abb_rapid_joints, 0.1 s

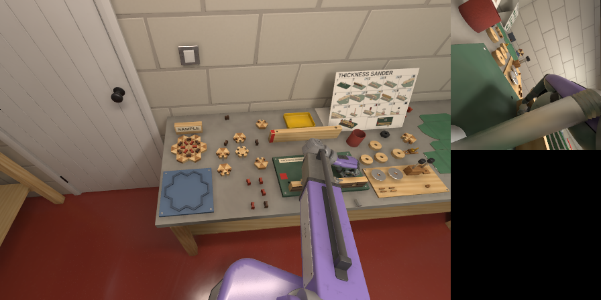R joints -3 71 133 -68 -85 81, 635 -164 46, -26 -54 -80, 38 -82 44, 0, tips 15 35 121, 16 62 122, 7 33 78, -8 29 70, -17 30 61. Torso joints 699. Base. Camera 26 196 831, 57 20 -80, 33 -94 0
MoveAbsJ [-3.2,71.4,133.0,-68.5,-84.9,81.4], vmax, fine, tool0;
g_MoveTo 0.0;
Set_thumb [15.0,35.0,121.4];
Set_index [16.3,62.3,122.3];
Set_middle [6.6,32.7,77.9];
Set_ring [-8.3,29.2,70.3];
Set_little [-16.5,30.2,60.9];
Set_torso [699.1];
Set_base [0.0,0.0,0.0];

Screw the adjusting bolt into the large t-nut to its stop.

MoveAbsJ [-3.2,71.5,134.1,-68.4,-84.9,81.3], vmax, fine, tool0;
Set_thumb [15.6,39.7,120.4];
Set_index [16.7,56.1,121.2];
Set_middle [6.6,32.1,75.0];
Set_ring [-8.3,28.7,67.7];
Set_little [-15.8,30.3,59.4];
Set_base [-0.2,0.0,0.0];
